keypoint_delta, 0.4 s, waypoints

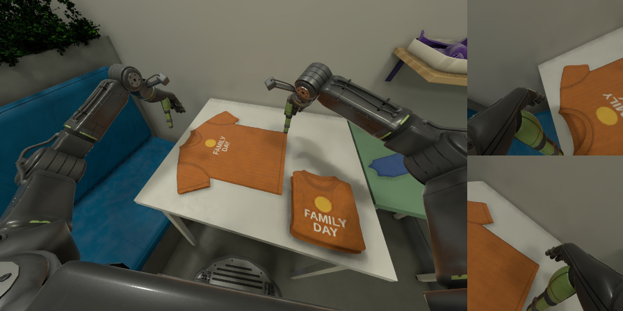R 205 364 495, -1 100 0, 27 0 96, 96, tips 15 -12 123, 21 106 124, 4 106 125, -13 107 122, -28 104 102. L -236 384 547, 22 97 -10, -17 -6 -98, 96, tips 15 12 123, 21 -106 124, 4 -106 125, -13 -107 122, -28 -104 102. Base. Head 9 49. Camera 491, 0 75 66, 100 0 0

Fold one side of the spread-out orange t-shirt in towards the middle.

R500500500t500500500i500500500r500500500l500500500 L609479533440515526464499521 B500500500 E500500
